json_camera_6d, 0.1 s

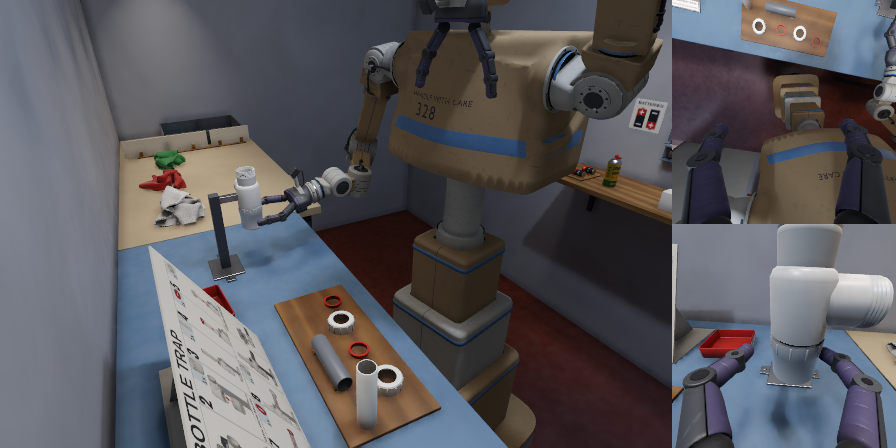R -201 -23 1063, -86 39 -32, -47 -39 79, 74, tips 0 -44 146, 0 48 146. L 200 -238 711, 3 89 46, -61 -34 71, 126, tips 0 75 146, 0 -74 147. Base. Camera 592, -3 -89 -46
{"right": {"position": [-0.201, -0.023, 1.063], "rotation": [-0.180, -0.834, -0.521, -0.471, -0.392, 0.790], "gripper": 0.074, "thumb": [0.000, -0.044, 0.146], "index": [0.000, 0.048, 0.146]}, "left": {"position": [0.200, -0.238, 0.711], "rotation": [-0.791, 0.306, -0.531, -0.611, -0.345, 0.712], "gripper": 0.126, "thumb": [0.000, 0.075, 0.146], "index": [0.000, -0.074, 0.147]}, "base": [0.000, 0.000, 0.000]}

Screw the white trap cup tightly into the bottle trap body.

{"right": {"position": [-0.221, -0.024, 1.067], "rotation": [-0.183, -0.833, -0.521, -0.479, -0.387, 0.788], "gripper": 0.066, "thumb": [0.000, -0.044, 0.146], "index": [0.000, 0.039, 0.147]}, "left": {"position": [0.200, -0.238, 0.710], "rotation": [-0.791, 0.305, -0.531, -0.611, -0.346, 0.712], "gripper": 0.126, "thumb": [0.000, 0.075, 0.146], "index": [0.000, -0.074, 0.147]}, "base": [0.000, 0.000, 0.000]}
